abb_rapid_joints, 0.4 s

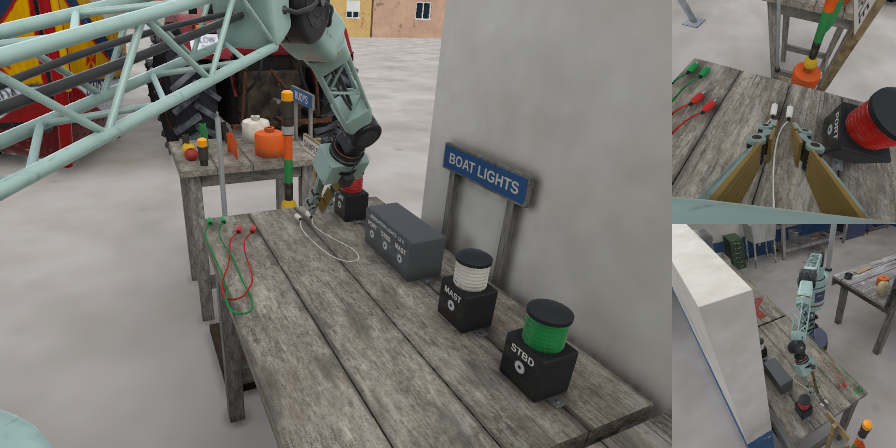R joints 45 74 56 -133 -39 -88, 951 -688 68, 56 10 -83, 15 -99 -1, 26. Torso joints 246. Camera -251 -225 599, 83 -36 -42, -39 -92 3
MoveAbsJ [44.5,73.8,55.8,-132.9,-38.8,-87.9], vmax, fine, tool0;
g_MoveTo 26.1;
Set_torso [246.0];

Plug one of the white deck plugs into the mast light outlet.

MoveAbsJ [44.5,74.1,56.1,-131.3,-37.4,-89.3], vmax, fine, tool0;
